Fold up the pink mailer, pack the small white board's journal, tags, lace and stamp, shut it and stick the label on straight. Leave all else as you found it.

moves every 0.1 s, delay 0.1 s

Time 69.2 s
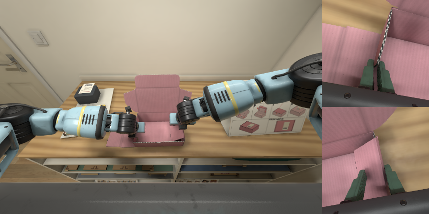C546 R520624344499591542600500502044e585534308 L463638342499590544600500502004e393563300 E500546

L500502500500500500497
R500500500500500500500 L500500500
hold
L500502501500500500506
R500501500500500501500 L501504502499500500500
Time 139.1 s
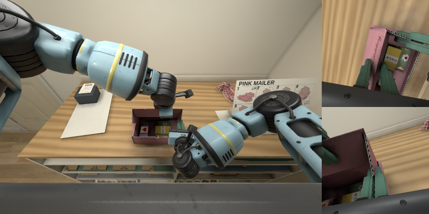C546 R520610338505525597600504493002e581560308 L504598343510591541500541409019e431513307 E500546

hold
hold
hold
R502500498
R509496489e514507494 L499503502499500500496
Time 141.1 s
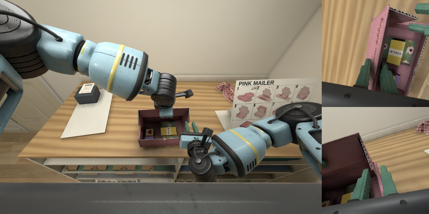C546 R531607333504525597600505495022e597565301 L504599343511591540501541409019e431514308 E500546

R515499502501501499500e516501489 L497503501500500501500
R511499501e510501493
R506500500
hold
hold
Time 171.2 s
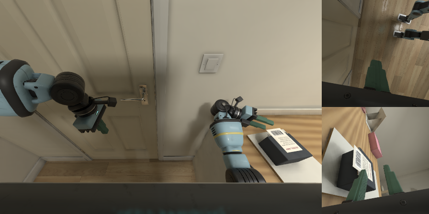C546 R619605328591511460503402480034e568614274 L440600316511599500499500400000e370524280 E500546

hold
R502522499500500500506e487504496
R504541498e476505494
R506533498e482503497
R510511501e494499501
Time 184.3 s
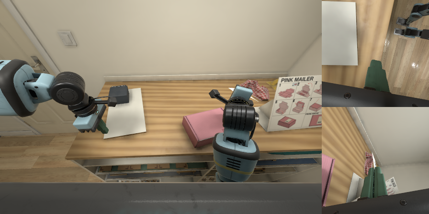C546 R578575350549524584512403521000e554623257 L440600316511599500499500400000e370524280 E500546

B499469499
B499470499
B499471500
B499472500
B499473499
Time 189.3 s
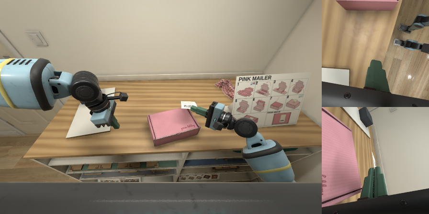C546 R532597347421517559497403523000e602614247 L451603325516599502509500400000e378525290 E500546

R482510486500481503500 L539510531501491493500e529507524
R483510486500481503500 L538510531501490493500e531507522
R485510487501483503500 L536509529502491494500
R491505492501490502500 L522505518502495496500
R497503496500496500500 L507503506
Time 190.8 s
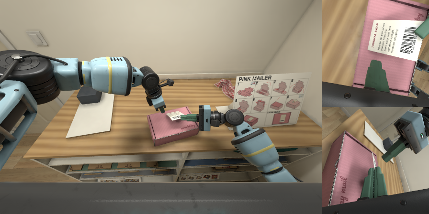C546 R521606341405523522488410542000e601610259 L499610353528596508527500404000e423535312 E500546

R500511498493500498500 L530517509e534516502
R500508499494500498500 L517526502e521518500
R500505499 L506525499e509515500
L501517500
L500511501
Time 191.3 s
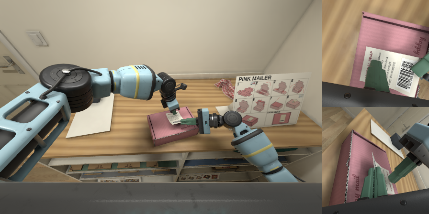C546 R521613340406530518484418555000e601610259 L515619357528596507527500404000e439544313 E500546

L500510500
hold
R500501500500500500520
hold
L500508499
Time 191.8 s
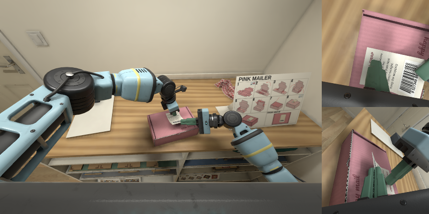C545 R521613340406530518485418555004e601610259 L515622358528596508527500404000e439545313 E500546

hold
hold
hold
hold
hold
R500499502
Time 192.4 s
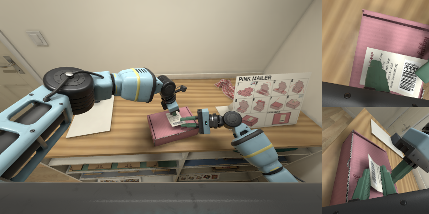C545 R521613340406530518484418555020e602610259 L515621358528596509527501404000e439545313 E500546

hold
hold
hold
R503499492
R507498484500499500520
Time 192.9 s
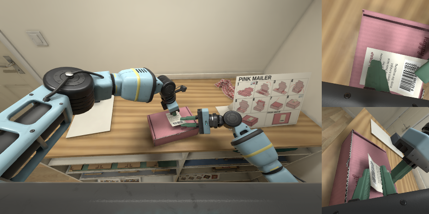C545 R521613340406530518484418555020e601610259 L515621358528596509527501404000e439545313 E500546

R515494483501500500500
R522488487504500501500 L500507499
R528482491506500502500 L500500499
R533478493507500503500 L501493496
R535476494507500503500 L505491482
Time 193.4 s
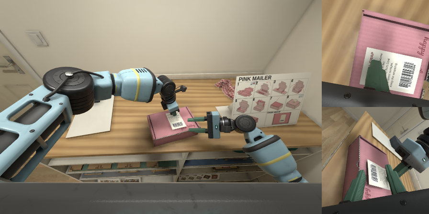C546 R530608332406528520485415551040e609608250 L515621357528596508527501404000e439545313 E500546

R532477494507499502500 L508495469e496485499
R520486496505499501500 L506503476
L502508492
L500511499
L500510500
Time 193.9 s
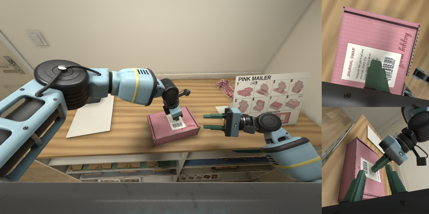C545 R543599330405523522488410542040e615605245 L518621348528596508527501404000e437541313 E500546

L500507499
R501501500 L500506499
L500499499
L501493495
L505490482
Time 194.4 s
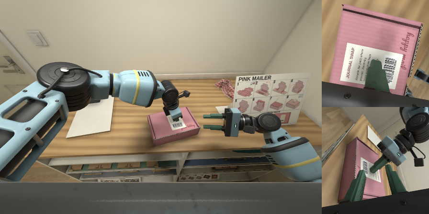C546 R543599330405523522488410542040e615605245 L518622348528596508527500404000e438542313 E500546

L508494470e501485499
L506503478
R500501500 L503509492
L501512499
L500511500
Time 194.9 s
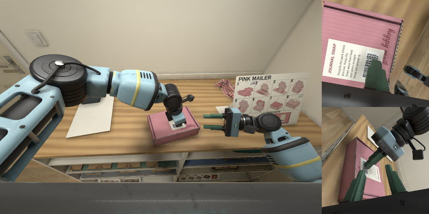C546 R543599330405523522488410542040e615605245 L521621339528596508527500404000e438538313 E500546

L500507500
L499506500
L500499499
L498489499499500500540
L492475500
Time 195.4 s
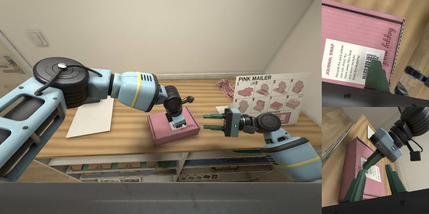C546 R543599330405523522488410542040e615605245 L521622339528596508527500404000e438539313 E500546

L484467500500500501500e483476498
L471472498e473476496
L459480496499500502500e462481495
L453483495e458484492
L453486494499500502500e458487490
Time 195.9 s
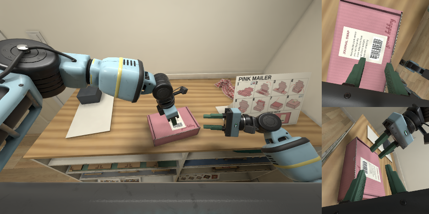C546 R543599330405523522488410542040e615605245 L508608338527596508527501404040e425528311 E500546

L454483495e459486487
L455486494499500502500e460489486
L455484494499500502500e460490483
L457485495499500502500e463492482
L473491497
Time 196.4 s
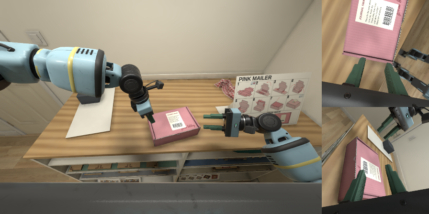C546 R543599329405523522488410542040e615605245 L483599335524597507527500404040e402522304 E500546

hold
L501500500
hold
hold
hold
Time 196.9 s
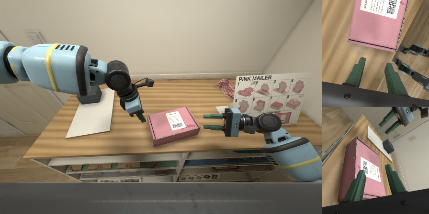C546 R543599329405523522488410542040e615605245 L476597334523597507527500404040e396521301 E500546

R499501499
hold
hold
hold
hold
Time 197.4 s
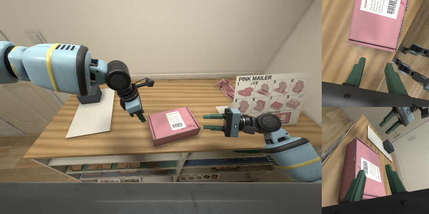C546 R543599329405523522488410542040e615605245 L477597334523597507527500404040e397521301 E500546

hold
hold
hold
hold
hold
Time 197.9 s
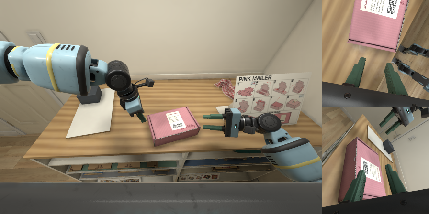C546 R543599329405523522488410542040e615605245 L477597334523597507527500404040e397521301 E500546

done
